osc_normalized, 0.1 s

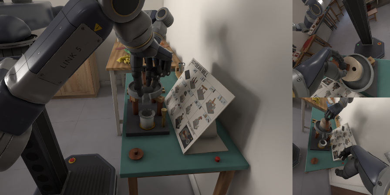R 441 -327 1100, 0 1 -100, 55 83 0, 38, tips 15 20 125, 24 73 126, 6 73 125, -10 40 66, -21 39 59. L 464 76 1002, 0 1 -100, 76 65 1, 31, tips 15 -25 124, 23 -71 125, 6 -70 125, -10 -41 56, -22 -42 51. Base. Camera 414 -720 1301, 6 86 -51, 100 -7 -1

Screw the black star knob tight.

[0.000, 0.000, 0.000, 0.000, 0.000, 0.000, 0.20, 0.000, 0.000, 0.000, 0.000, 0.000, 0.000, 0.000, 0.000, 0.000, 0.000, 0.000, 0.000, 0.000, 0.000, 0.000, -0.003, 0.004, 0.002, -0.002, 0.003, 0.314, 0.20, 0.000, 0.000, 0.000, 0.002, 0.007, -0.002, 0.000, 0.000, 0.000, 0.000, -0.002, 0.010, 0.000, 0.001, 0.007, 0.000, 0.000, 0.000]
